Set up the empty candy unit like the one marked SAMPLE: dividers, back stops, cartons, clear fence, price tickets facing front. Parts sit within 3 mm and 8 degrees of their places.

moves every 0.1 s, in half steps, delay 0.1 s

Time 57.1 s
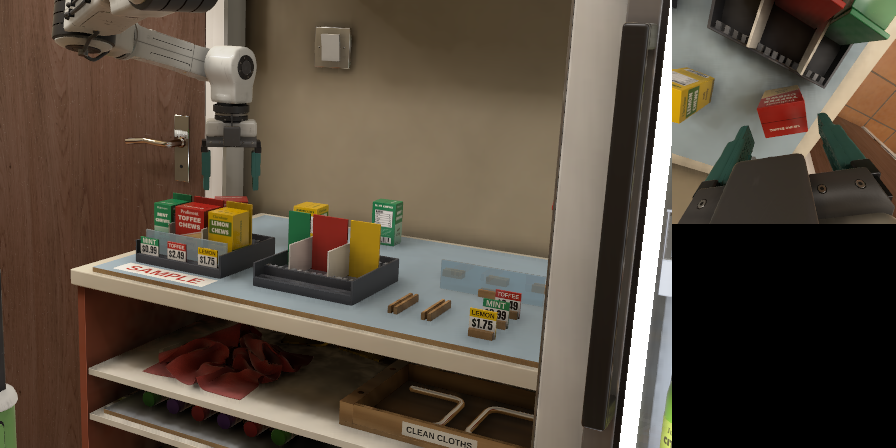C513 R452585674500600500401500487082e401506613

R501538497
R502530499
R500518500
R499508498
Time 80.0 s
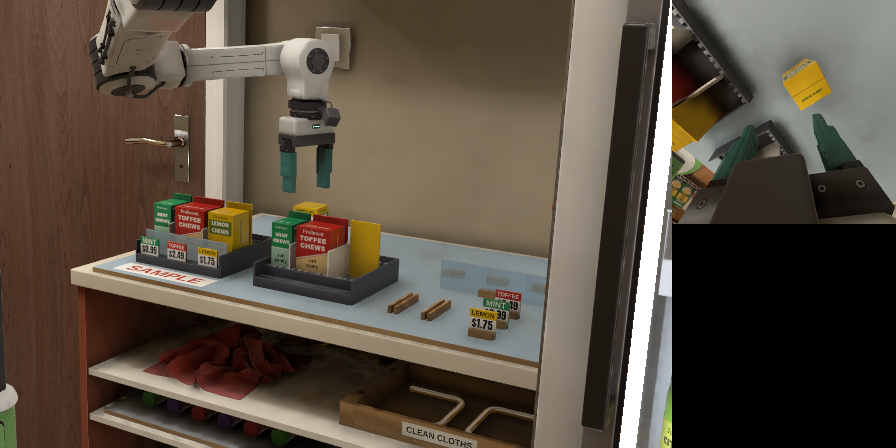C513 R490578654501600501571499571070e416521616

R507500543500462500500
R506502541500462500500e526494512
R507506539500466500500e526492512
R505510529500476500500
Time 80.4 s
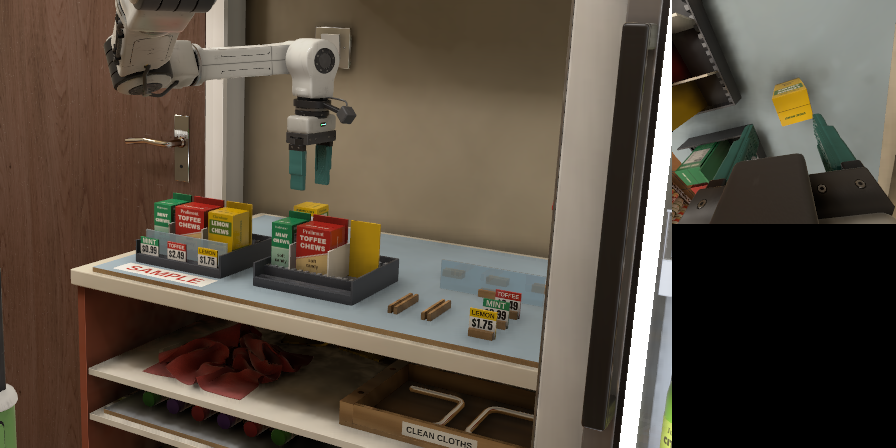C513 R491578663500600500549500587070e422520618

R503516516500486500500
R501512506
hold
hold
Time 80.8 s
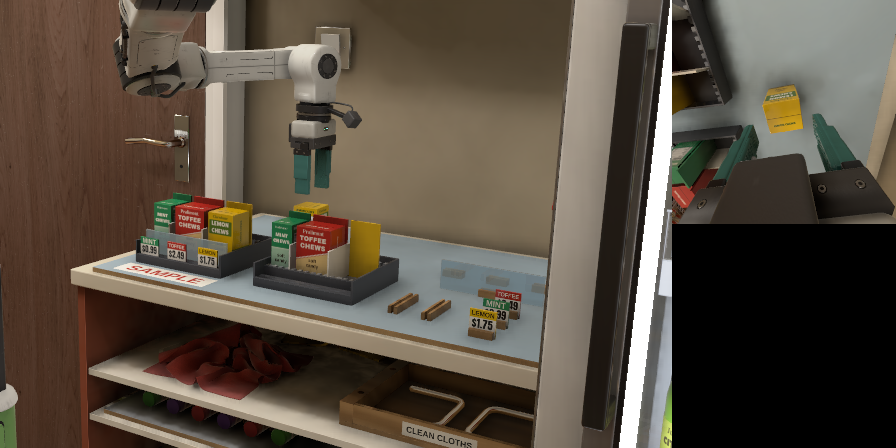C513 R492581665500600500543500590070e423521618

hold
R502514499
R502528499
R501538497
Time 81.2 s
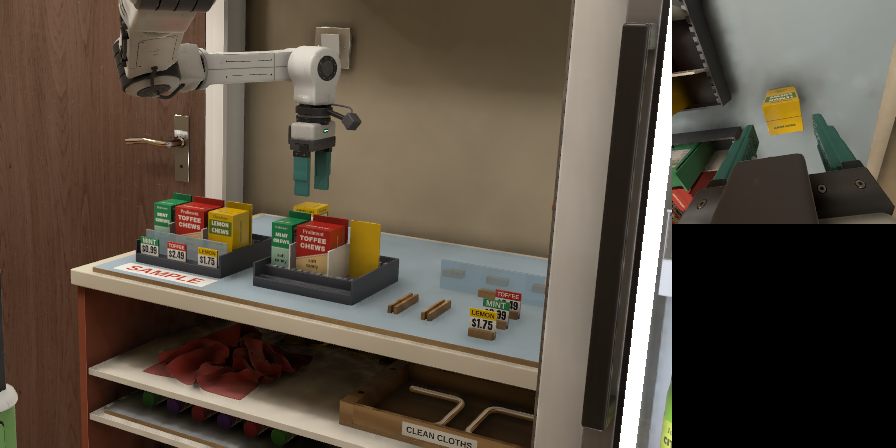C513 R492584665500600500543500590070e424522618

R501538497
R502530499
R500518500
hold
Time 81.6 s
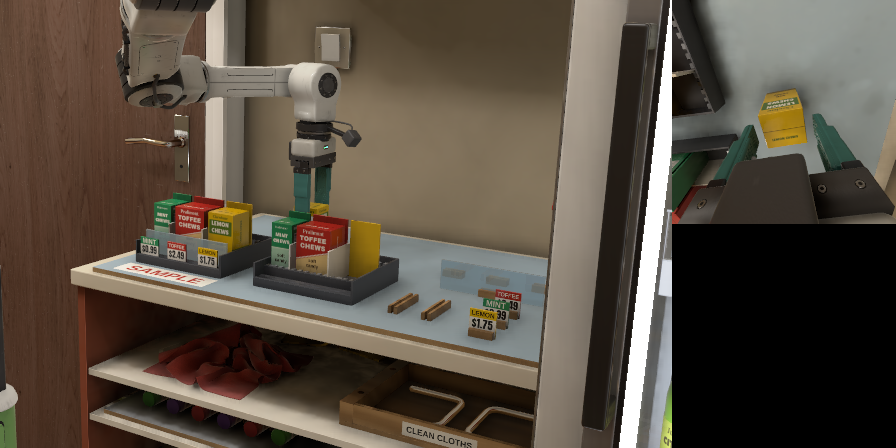C513 R492590665500600500544500590070e425525617

R500502500
R500500500500500500479
hold
R500498500
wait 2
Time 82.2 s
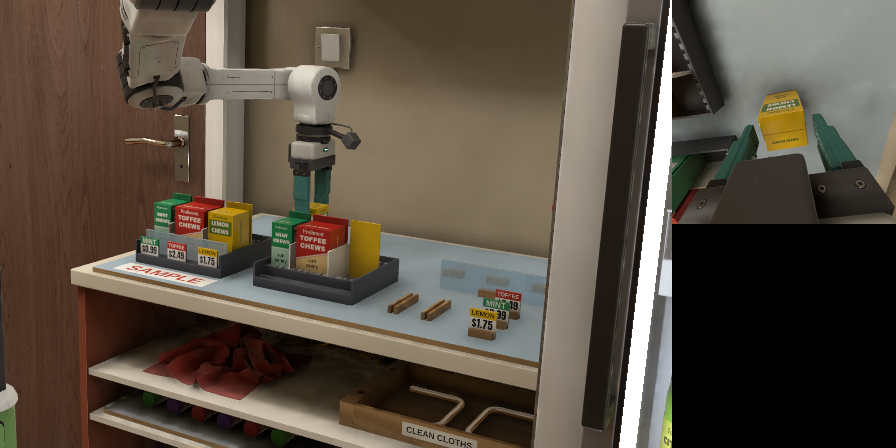C513 R492590665500600500544500590068e425526617

hold
hold
hold
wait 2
R501480497500502500500
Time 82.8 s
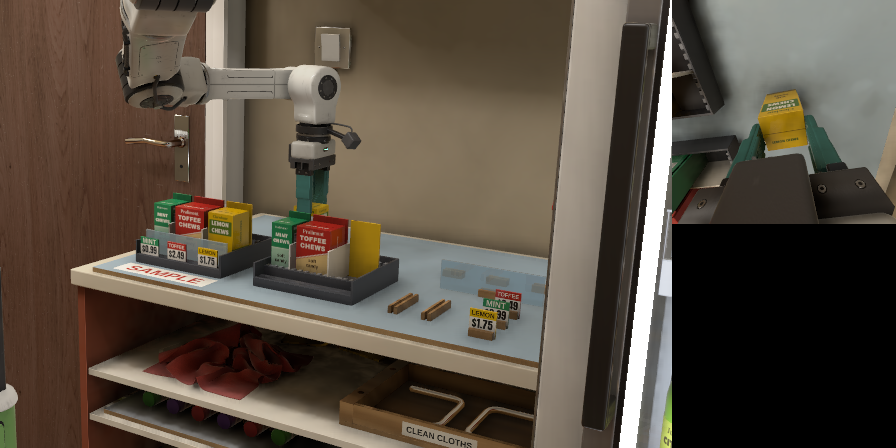C513 R492590665500600500544500590051e425526617

R504456494500504500500
R510428484500512500500e489462514
R518416469500520500500
R523424456501530502500
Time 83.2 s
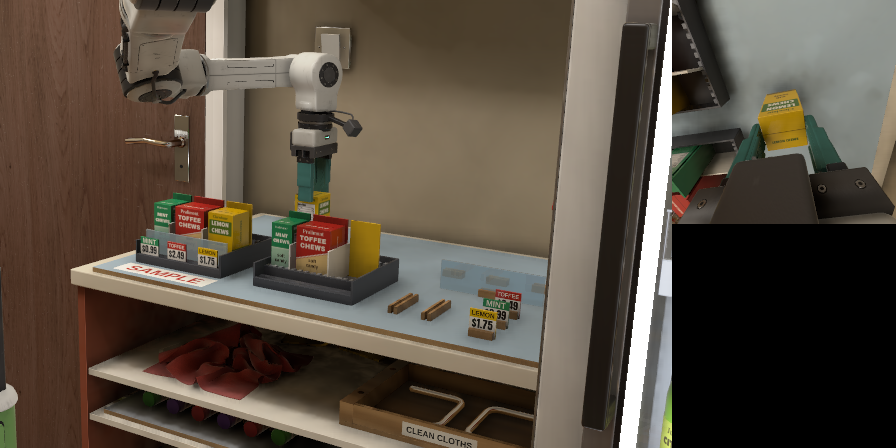C513 R493580663500600500549500587051e423519619

R528442447500536500500
R529460444500538500500
R527470445500538500500
R526480443498538501500
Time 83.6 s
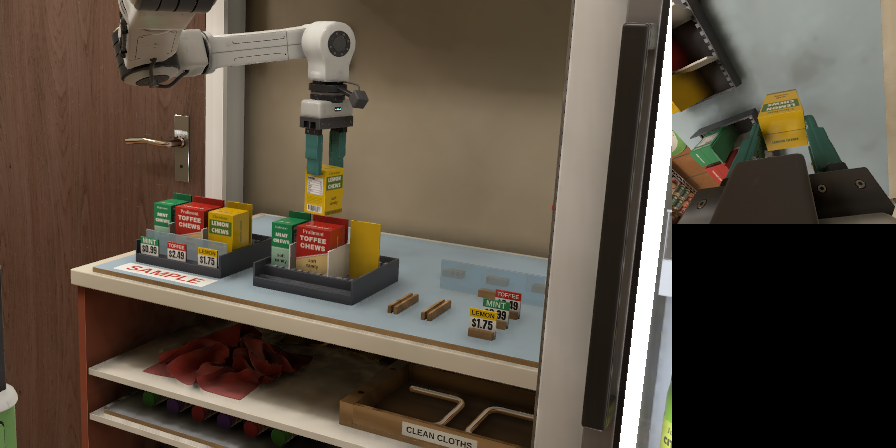C513 R499569652500600501569499572051e423516620

R526482443498538501500e507490505
R523482442500538500500e505486506
R521480441500538500500
R518482440500540500500
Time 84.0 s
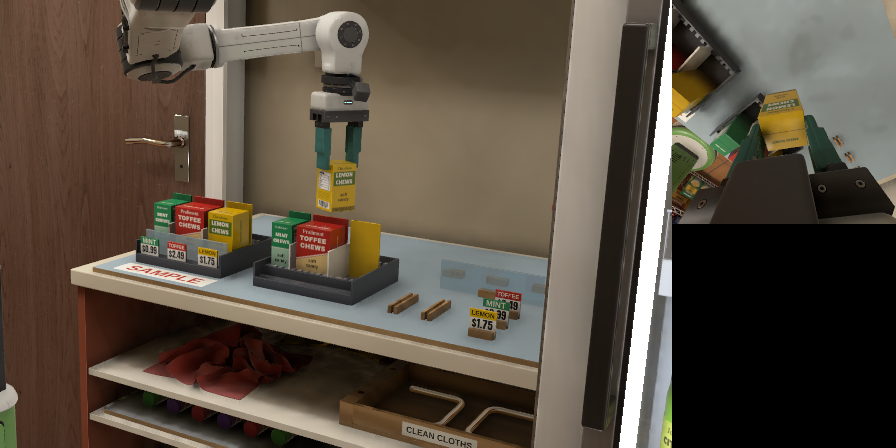C513 R504565640500600500587500550051e424514621

R518482440498540501500
R515482439498538501500
R514482440499538498500
R512482441499538498500
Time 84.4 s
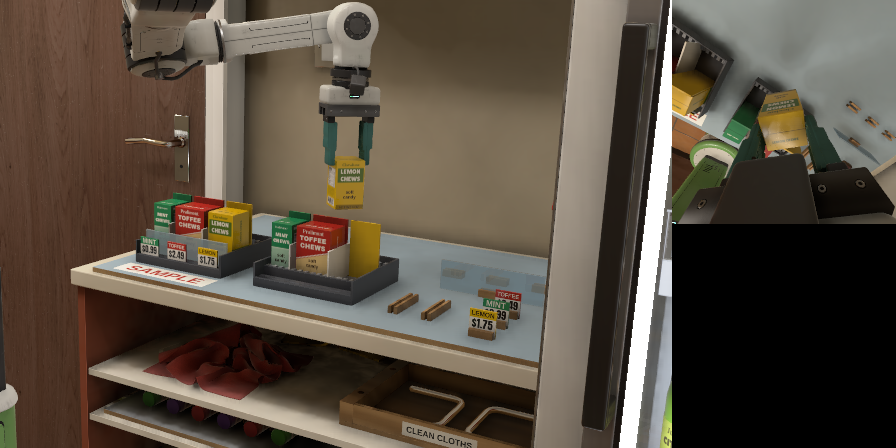C513 R508561627500600500597500523051e426514622

R509482440500538500500e510470511
R508482438500538500500e510450515
R507482439500538500500
R506482437498538501500
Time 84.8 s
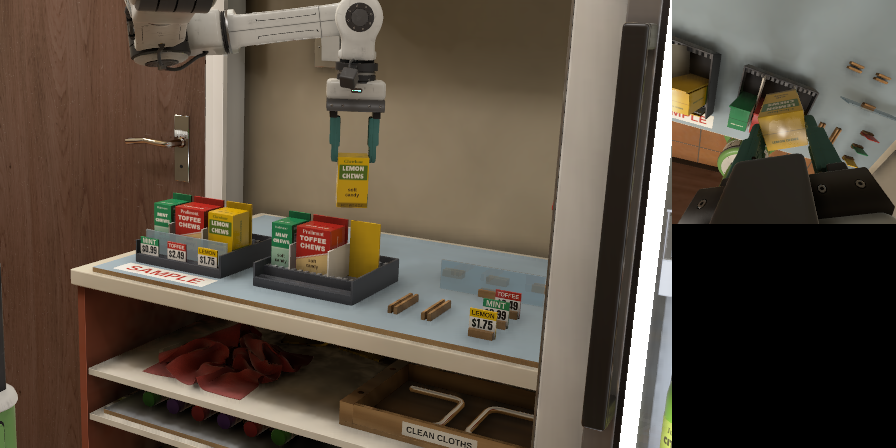C513 R510558615500600500600500496051e428507624

R503482437498538501500
R501480437500538500500
R499486438500538500500
R499502443500536500500e521496503
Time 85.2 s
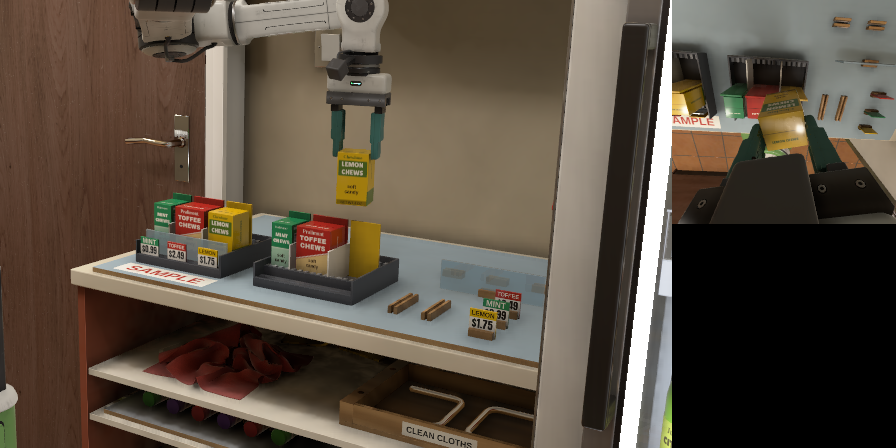C513 R510554602500600500595500468051e432506625

R498524450500530500500
R498552468500518500500
R499572485498508501500
R499562498
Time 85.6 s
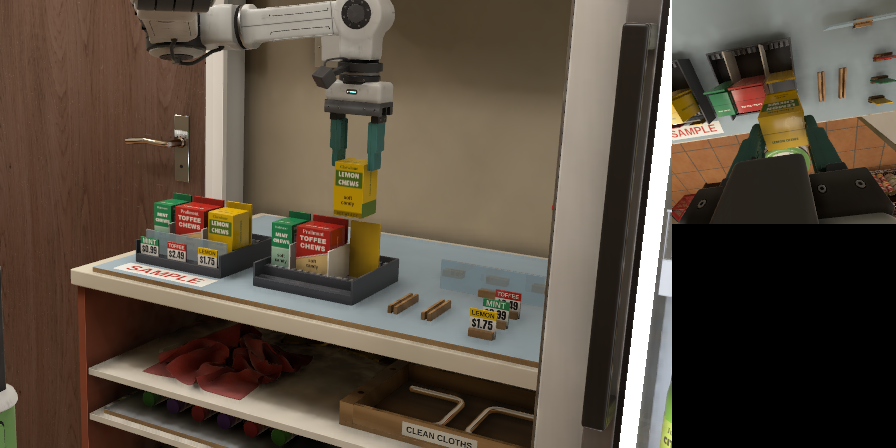C513 R510562593500600500587500451051e434511624

R500540500
R500518500
hold
hold
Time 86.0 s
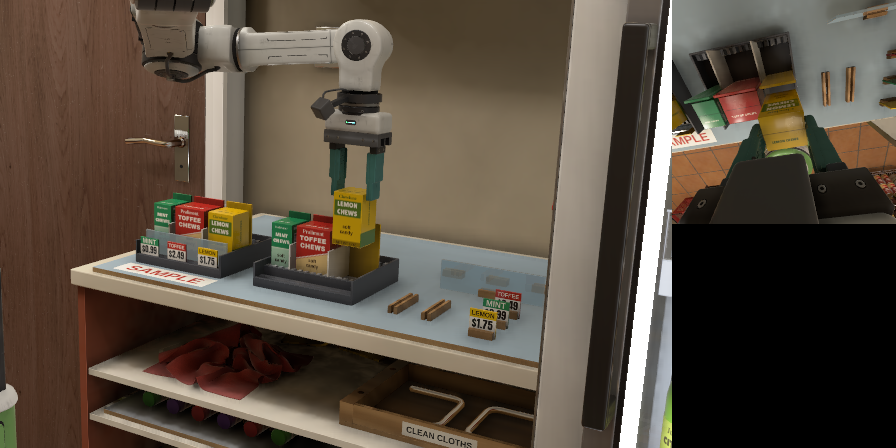C513 R510569593500600500587500451051e433514623

hold
R501506502
R502514504498500501500
R503526507e501506497
R504534509
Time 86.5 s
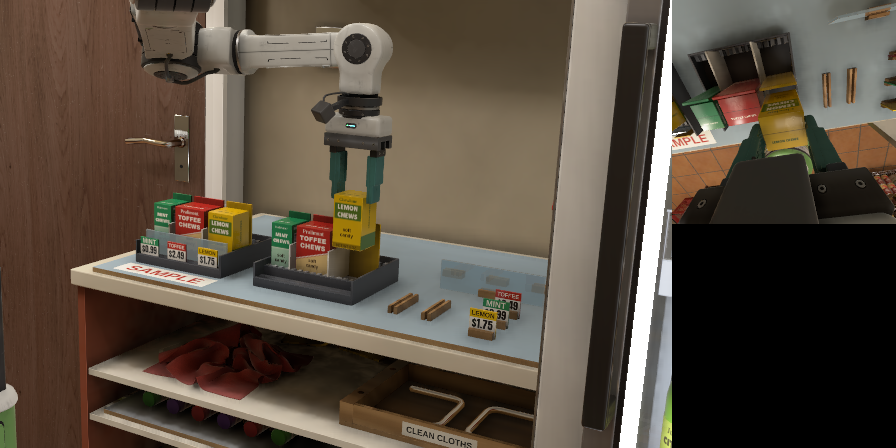C513 R510571594499600499587500451051e433515623

R506538508504500503500
R507540505504500505500
R508538503503500505500
R504534500502500504500
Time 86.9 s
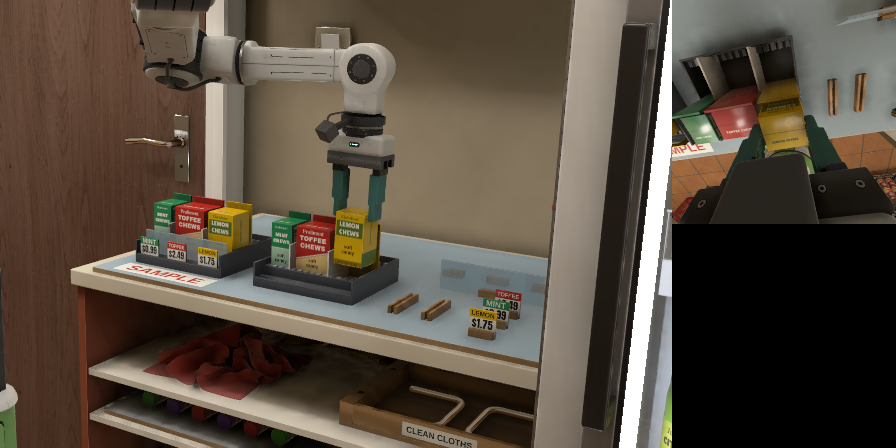C513 R512580595497600501587503451051e436519622

R502526499
R500520500501500502500
R500514500
hold
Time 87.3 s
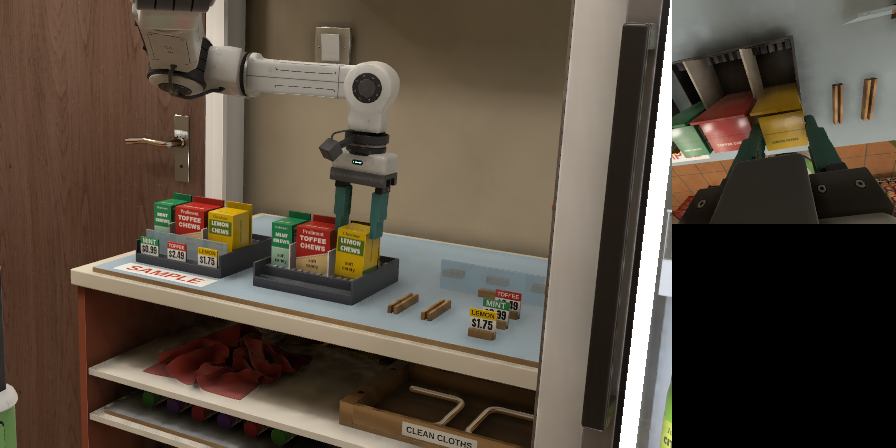C513 R512586595495600501587505451051e437521621

R500502500
hold
hold
R500498500
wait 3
R500500500500500500503
hold
R500494500
R500480500
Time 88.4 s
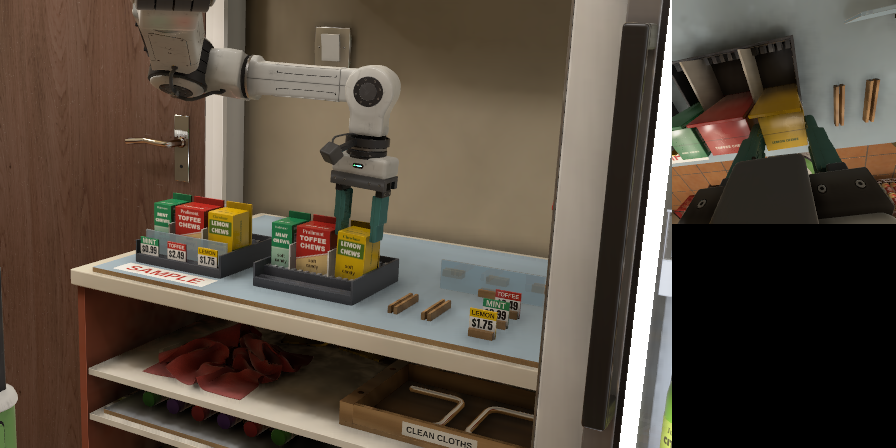C513 R512586595495600501587505451051e437521621

R500468500
R499468498
R499474498
hold
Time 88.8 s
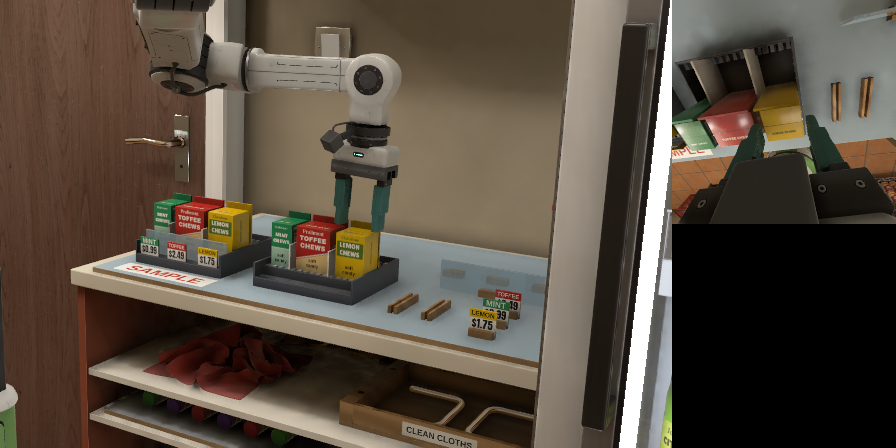C513 R512580595495600501587505451054e437518622

hold
hold
R504484500500504500500
R512472501500512500462
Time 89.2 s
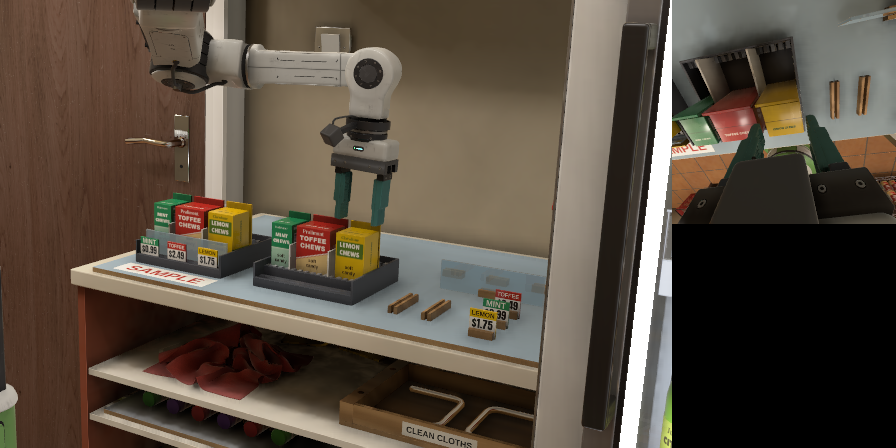C513 R512579595495600501587505451054e437518622

R525472501499522498500
R534484502499532498500
R541494503500536500500e540480510
R541502503500538500500e544480508
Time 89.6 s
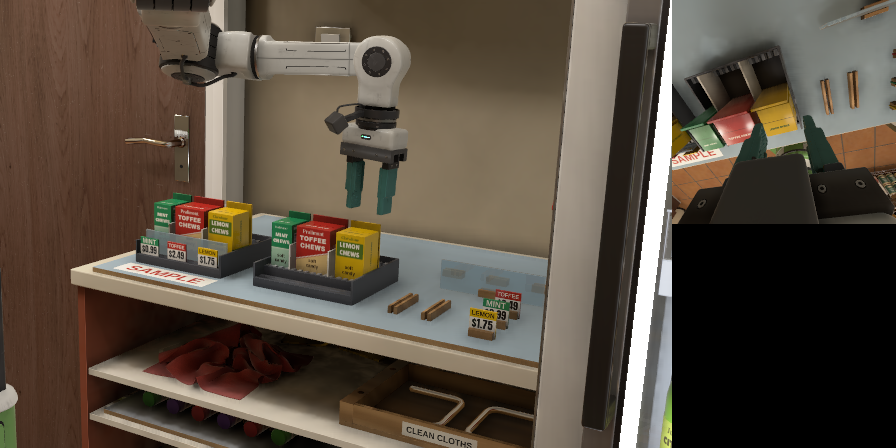C513 R517574596496600502577504436038e444514624

R541510503499538498500
R540512501499538498500
R541512503499538498500
R541512503499538498500
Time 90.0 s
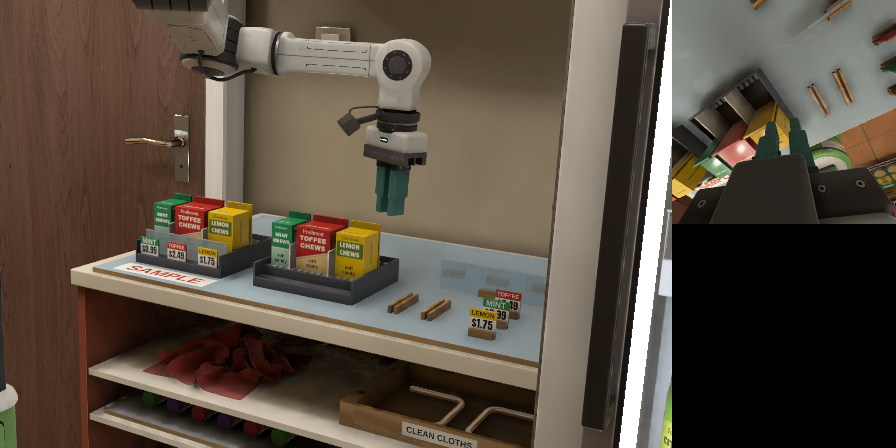C513 R526576596497600502556504418016e452512625

R541514503499536498500
R540512501500536500500
R540512501500538500500
R541512503499538498500
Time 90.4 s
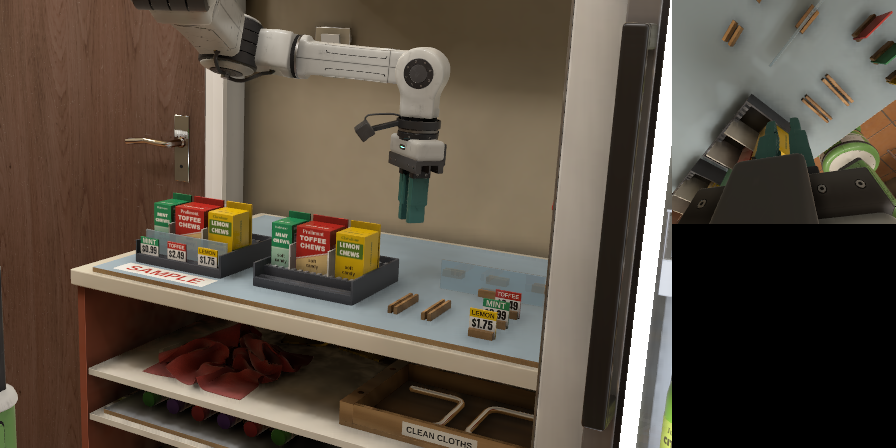C513 R535579597498600502532503405016e460512624

R541514503499536498500e536492496
R541512503499536498500
R540512501499538498500
R540512501499538498500
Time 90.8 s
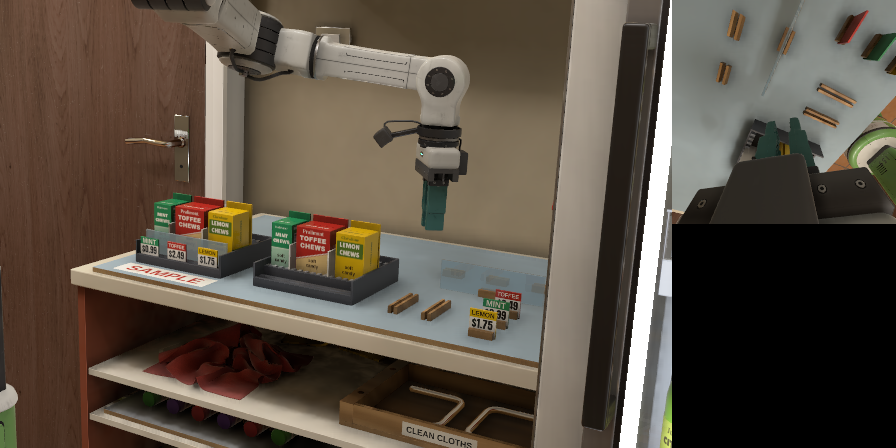C513 R544582597499600502505502400016e468511623

R540512501500538500500
R541512503500538500500
R541512503499536498500
R541512503499536498500
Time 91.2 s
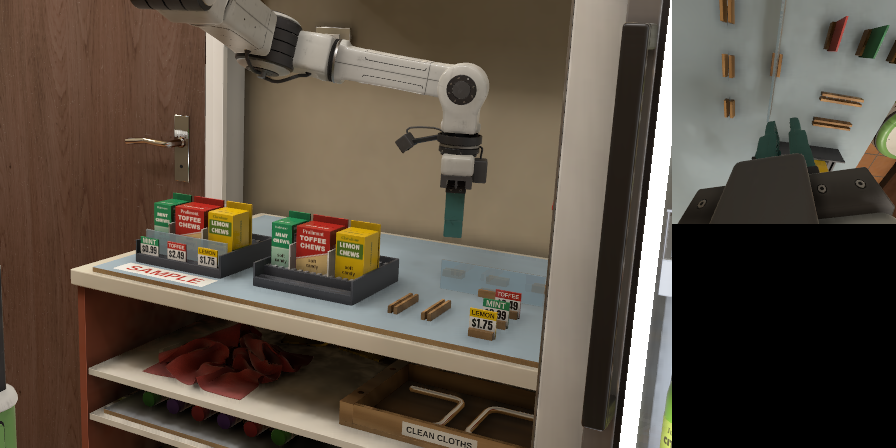C513 R552585598500600501478501403016e475512621

R538516502500536500500
R536520501500534500500e534500488
R524520500500524500500
R513518500500512500500
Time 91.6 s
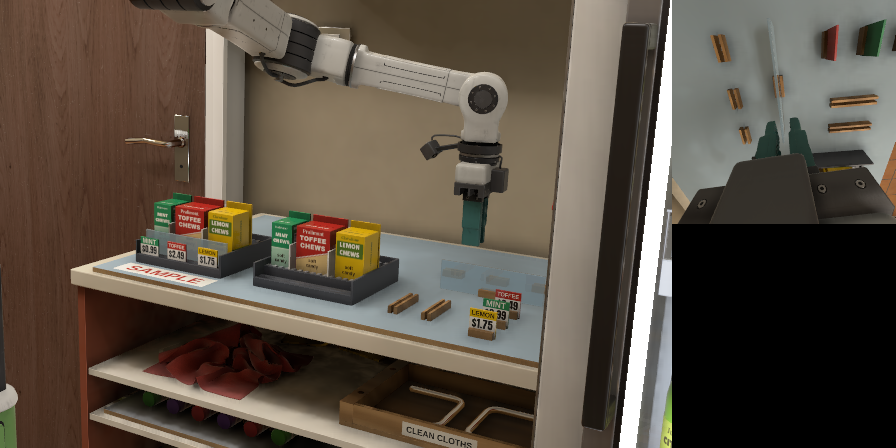C513 R560589598500600501454501411016e482512618

R504512500499506498500
hold
R500500500500500500500
hold
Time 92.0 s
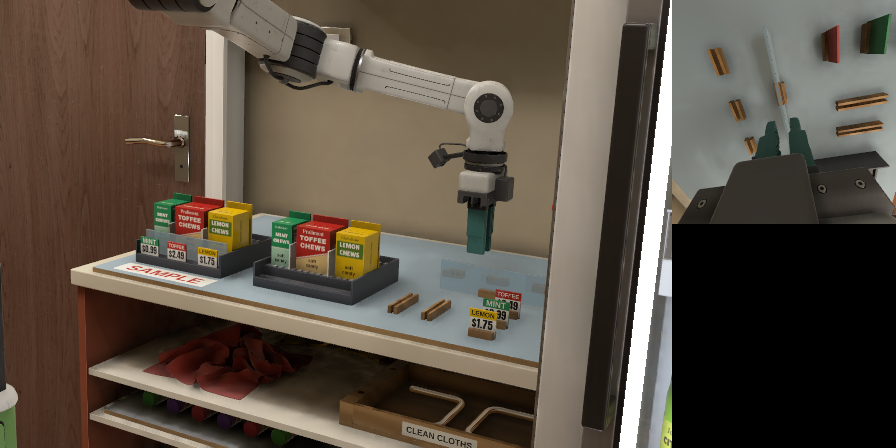C513 R561591598501600500451500413016e483513618

hold
R506494495
R515494490
R519512489
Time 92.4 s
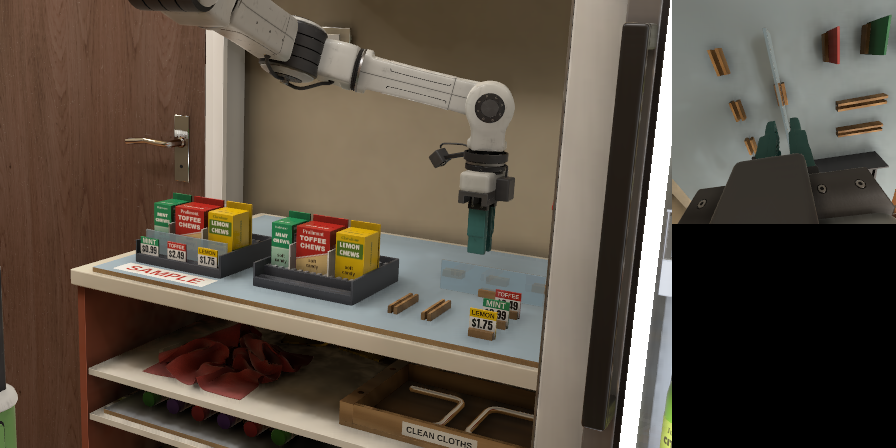C513 R562590597500600500451500413016e484513617

R518534491
R511544495
R505540497
R501528497
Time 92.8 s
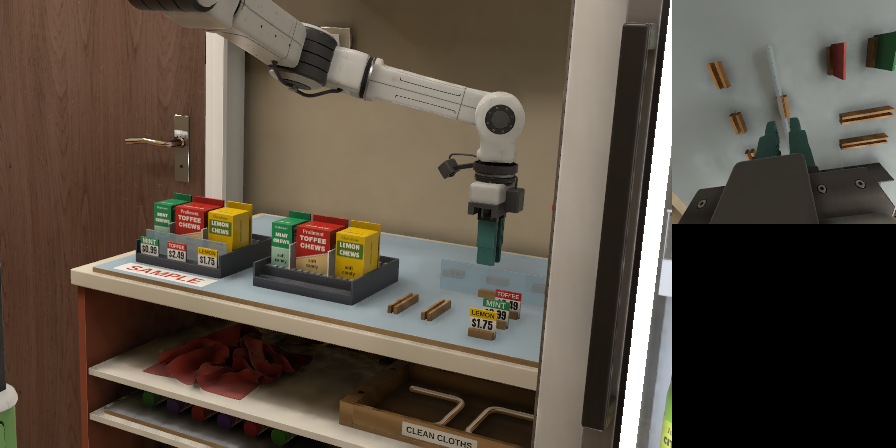C513 R565597596500600500451500413016e487518614

R500516500
R500506500
hold
hold
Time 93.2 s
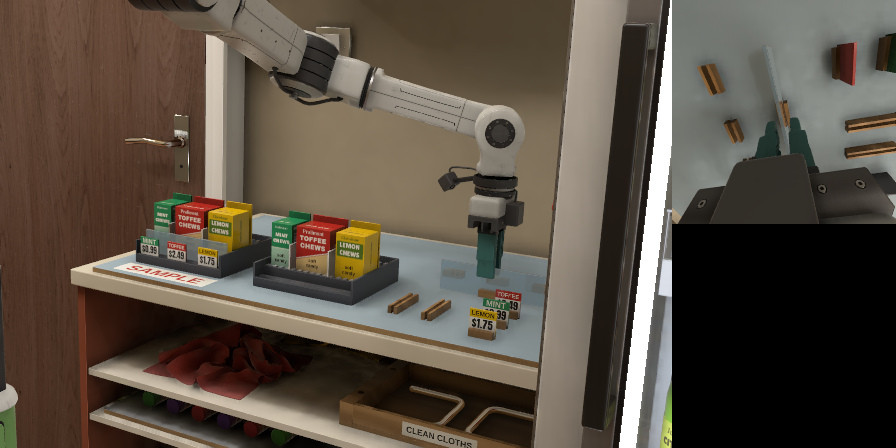C513 R565600596500600500451500413016e488519613

R500500500500500500484
hold
hold
hold
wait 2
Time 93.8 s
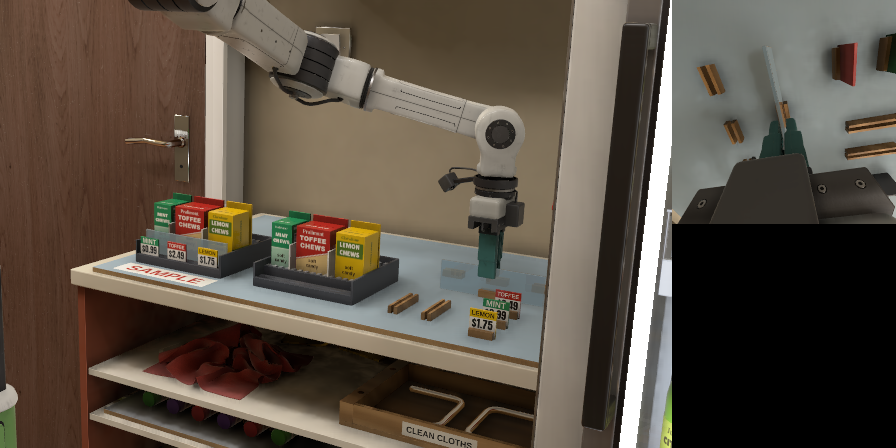C513 R565600596500600500451500413003e488519613

hold
hold
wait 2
R499480498e499482507
R497456499
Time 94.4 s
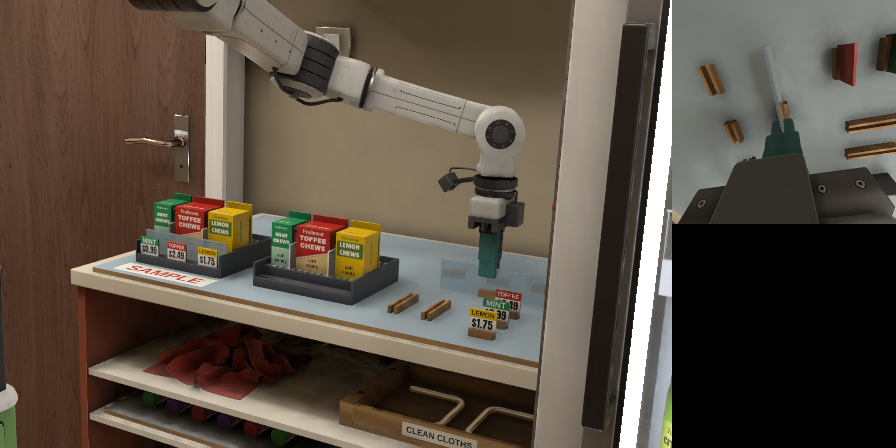C513 R565599596500600500451500413003e488518614

R494426501
R487408500
R464404499e464450531
R439416498e444452536
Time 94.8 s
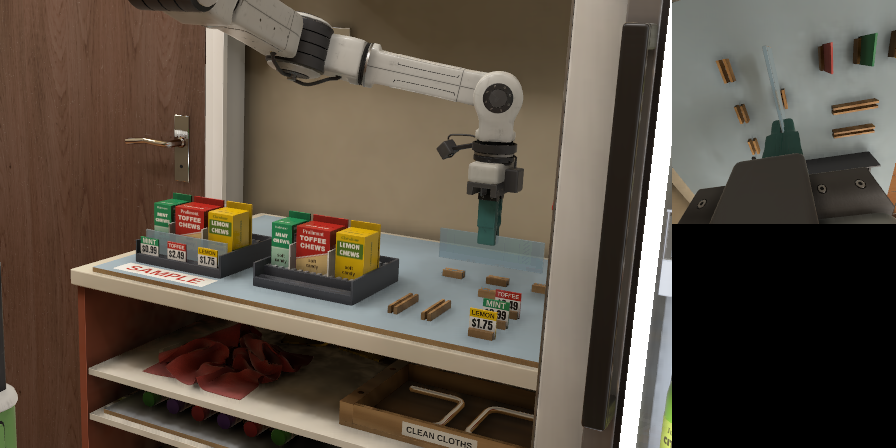C513 R562582596501600501451501413003e483509619

R417434498500500500500e426462535
R405448496e415472532
R399460497502500499500e406478527
R394470497e406480521
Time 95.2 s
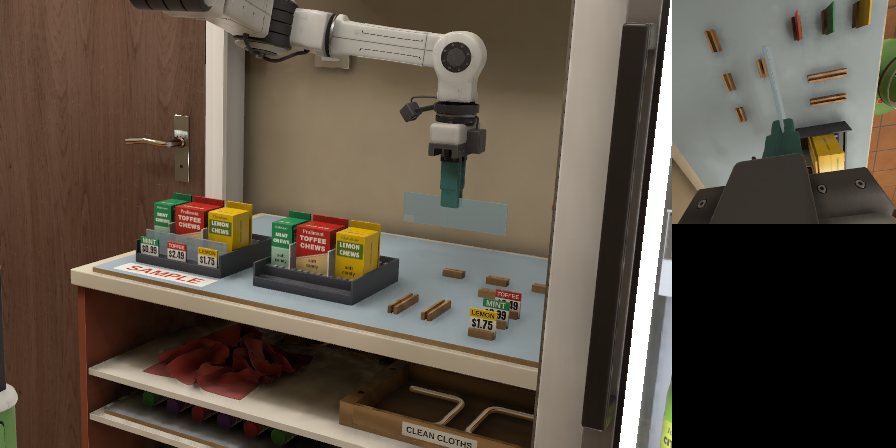C513 R543570595502600502451502413003e466502625

R393476498e403482515
R392482496
R390484497500500500500
R390484497
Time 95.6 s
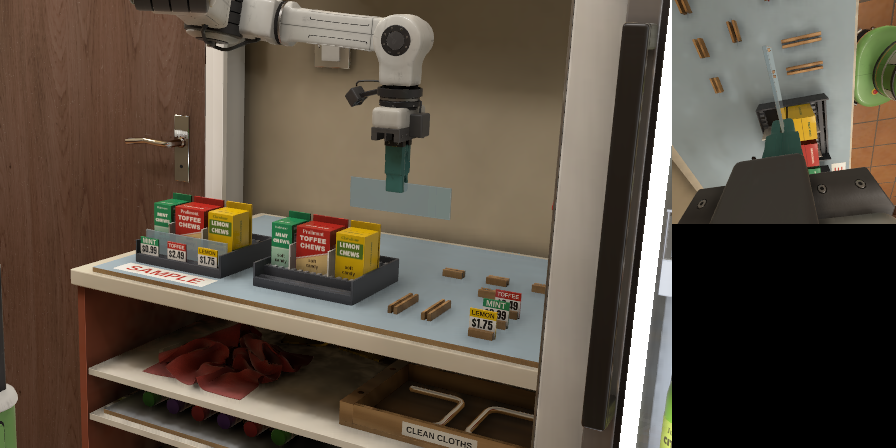C513 R521566595502600502451503413003e444499628

R390486497503500501500e393482489
R393492498e392478483
R402508498e392502474
R417526498500500500500e400540463
